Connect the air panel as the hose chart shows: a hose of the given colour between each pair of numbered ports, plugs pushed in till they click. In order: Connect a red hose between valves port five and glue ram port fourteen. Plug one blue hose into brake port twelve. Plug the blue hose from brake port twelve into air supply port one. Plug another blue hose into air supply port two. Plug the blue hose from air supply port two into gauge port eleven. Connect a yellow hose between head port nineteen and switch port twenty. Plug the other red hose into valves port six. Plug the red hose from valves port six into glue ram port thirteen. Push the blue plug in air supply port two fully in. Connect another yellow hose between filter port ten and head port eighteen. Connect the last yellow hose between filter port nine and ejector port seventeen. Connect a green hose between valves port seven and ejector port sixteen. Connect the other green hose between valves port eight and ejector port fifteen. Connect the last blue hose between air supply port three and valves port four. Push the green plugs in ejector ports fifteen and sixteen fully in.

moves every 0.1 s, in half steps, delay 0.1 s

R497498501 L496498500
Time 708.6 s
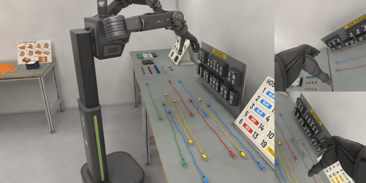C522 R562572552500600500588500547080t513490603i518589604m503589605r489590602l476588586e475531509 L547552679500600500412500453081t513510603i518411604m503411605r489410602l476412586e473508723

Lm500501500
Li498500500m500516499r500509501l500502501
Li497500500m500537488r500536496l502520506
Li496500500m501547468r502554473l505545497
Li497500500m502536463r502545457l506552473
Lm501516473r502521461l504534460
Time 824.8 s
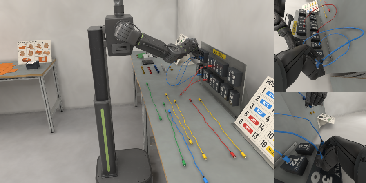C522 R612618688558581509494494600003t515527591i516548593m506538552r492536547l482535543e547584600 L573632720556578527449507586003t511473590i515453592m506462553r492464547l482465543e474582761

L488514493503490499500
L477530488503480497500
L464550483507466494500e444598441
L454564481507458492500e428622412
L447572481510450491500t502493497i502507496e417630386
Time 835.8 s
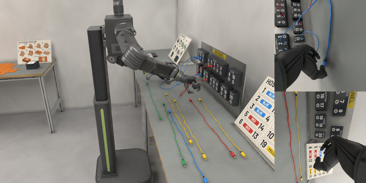C522 R575628547537568436590493544013t514521590i514558591m506537562r492534555l482533551e494565513 L554668715548568556421506561013t514479590i514442591m506464562r492466556l482467550e447615723

L498516499
hold
hold
hold
Lt501498500i500503500
Lt501496500i500505500
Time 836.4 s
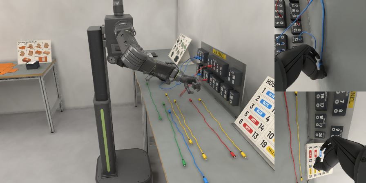C522 R575628547537568436590493544013t514521590i514558591m506537562r492534555l482533551e494565513 L554671715548568556421506561013t513478590i514442591m506464562r492466556l482467550e448616722

hold
Li501505500
Lt501498500i501505500
Lt501498500i501505500
Lt501498500i500505500
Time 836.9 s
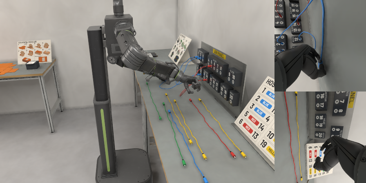C522 R575628547537568436590493544013t514521590i514558591m506537562r492534555l482533551e494565513 L554671715548568555421506561005t514474590i515450592m506464562r492466556l482467550e448616722

Lt501497501i500505500
Lt501499500i500502499
Lt501495497i501505496m500500498r500500498l500500498
Lt502491495i502509493m500500497
Lt502490495r500500497
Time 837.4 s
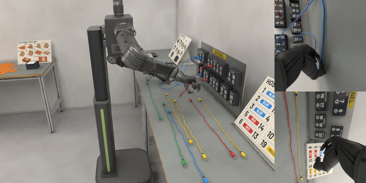C522 R575628547537568436590493544013t514521590i514558591m506537562r492534555l482533551e494565513 L554671715548568556421506561003t514474590i515452592m506464562r492466555l482467550e448616722

Lt502492497i502508496m500500497l501500498
Lt502491496i502509495m500500497r500500498
Lr500500498l501500498
Lt501489496i501511495m500500497r500500498l500500498
Lr500500498l500500498
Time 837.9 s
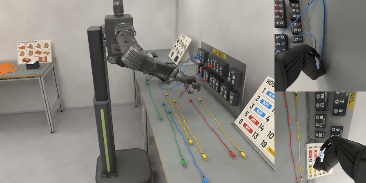C522 R575628547537568436590493544013t514521590i514558591m506537562r492534555l482533551e494565513 L554670715548568556421506561003t514473589i516452591m506464557r492466552l483467547e448616722

L498496499
L496488498t502489495m500500498r500500498l500500498
L495470496
L491450494t502491496i500509494m500499498r500499498l500499499
L489424491t501494498i499506496l500499499
